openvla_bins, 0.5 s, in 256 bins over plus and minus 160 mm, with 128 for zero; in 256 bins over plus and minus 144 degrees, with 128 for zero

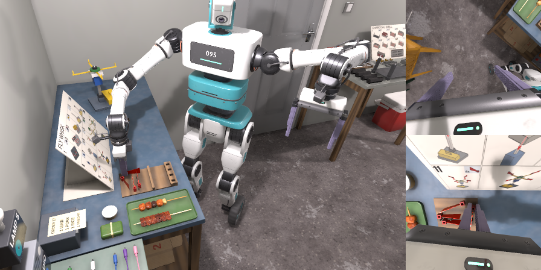R -337 158 1167, -5 80 60, -19 -60 78, 12. L 359 10 917, -5 80 60, -89 -30 33, 128. Base. Camera 871, 5 -79 -60

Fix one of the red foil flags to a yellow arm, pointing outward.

121 82 118 128 125 126 18 128 128 128 128 128 128 255 128 128 128
